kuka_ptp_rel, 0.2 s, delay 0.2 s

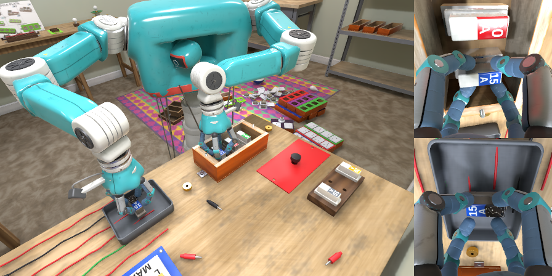R joints 74 53 -67 79 -94 87 61, 551 -286 51, -1 1 -100, -93 36 1, 32, tips 0 -23 122, 23 0 122, 0 23 123, -22 0 122. L joints 86 12 -72 79 -108 92 150, 459 -43 51, 16 5 -99, 38 92 11, 28, tips 0 20 122, 21 0 122, 0 -21 122, -22 0 122. Torso joints 376. Base. Camera 914 -197 481, -76 20 -62, 30 95 -6

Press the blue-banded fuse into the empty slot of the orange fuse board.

R: PTP_REL {A1 1.18, A2 0.04, A3 0.29, A4 0.66, A5 0.65, A6 0.90, A7 -19.36}
R: GRIP(41.9)
R: SET_thumb({thumb_x 0.0, thumb_y -0.1, thumb_z 1.0})
R: SET_index({index_x -0.2, index_y 0.0, index_z 1.0})
R: SET_ring({ring_x 0.3, ring_y 0.0, ring_z 1.0})
L: PTP_REL {A1 1.40, A2 2.99, A3 2.56, A4 0.85, A5 3.20, A6 2.22, A7 -2.02}
L: GRIP(30.7)
